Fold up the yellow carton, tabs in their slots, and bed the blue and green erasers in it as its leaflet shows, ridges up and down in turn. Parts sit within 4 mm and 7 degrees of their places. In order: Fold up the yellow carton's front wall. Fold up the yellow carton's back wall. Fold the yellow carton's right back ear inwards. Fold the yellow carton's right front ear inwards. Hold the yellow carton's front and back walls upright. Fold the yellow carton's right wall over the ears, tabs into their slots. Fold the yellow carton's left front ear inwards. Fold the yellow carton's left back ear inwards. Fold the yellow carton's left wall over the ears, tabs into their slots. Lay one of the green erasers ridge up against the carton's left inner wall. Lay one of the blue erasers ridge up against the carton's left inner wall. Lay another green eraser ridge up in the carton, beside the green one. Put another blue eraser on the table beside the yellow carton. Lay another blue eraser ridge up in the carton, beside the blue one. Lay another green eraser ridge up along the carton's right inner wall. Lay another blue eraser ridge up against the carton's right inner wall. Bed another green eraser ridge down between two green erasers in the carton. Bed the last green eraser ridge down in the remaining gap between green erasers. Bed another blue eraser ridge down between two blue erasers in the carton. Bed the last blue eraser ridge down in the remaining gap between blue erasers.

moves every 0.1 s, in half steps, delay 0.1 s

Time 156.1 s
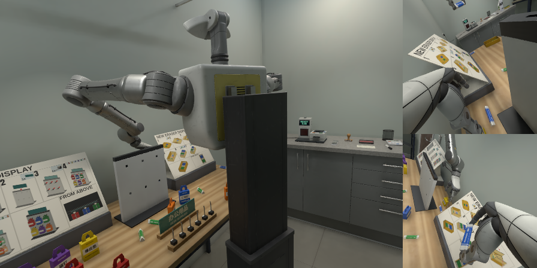C510 R499541589500600500400500504042t512511634i517589635m507548567r489547560e612486579 L422597548510599492439499421062t510503634i517396635m507453580r489456571e382493470

L506614503502504500500
L506614503502504502500
L504588501
L500544498
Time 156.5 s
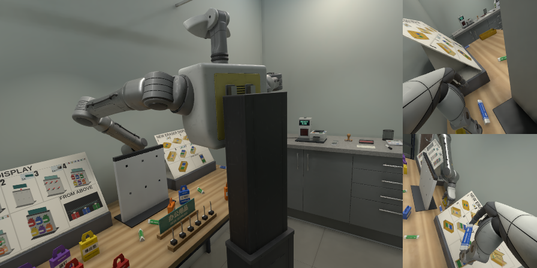C510 R499541589500600500400500504042t512511634i517589635m507548567r489547560e612486579 L424620550509599491436499423062t510503634i517396635m507453580r489456571e386514473

L498510498
L501498496502500500500
hold
hold
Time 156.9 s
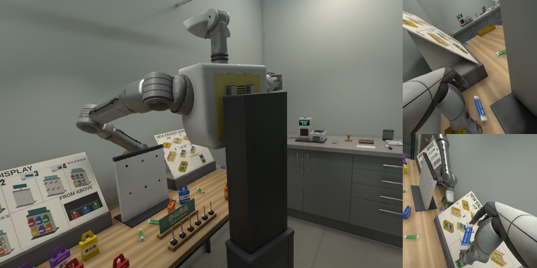C510 R499541589500600500400500504042t512511634i517589635m507548567r489547560e612486579 L424624550509599491436499423062t510503634i517396635m507453580r489456571e386515472

L498498498
L500508498t501498500i500505500e505508507
L503528494502498502500t501494500i500508500
L505540493t502491500i500510500
